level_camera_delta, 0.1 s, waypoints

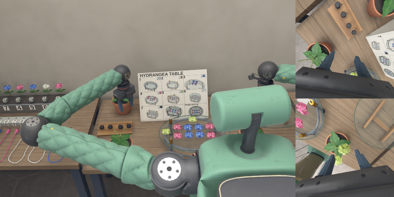R 503 921 1131, 0 100 0, 72 0 69, 60. L -183 937 1214, 0 100 0, 74 0 67, 60. Camera 1168, -4 59 81, 100 7 0

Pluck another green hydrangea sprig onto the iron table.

R500515500 L501499499500501500500
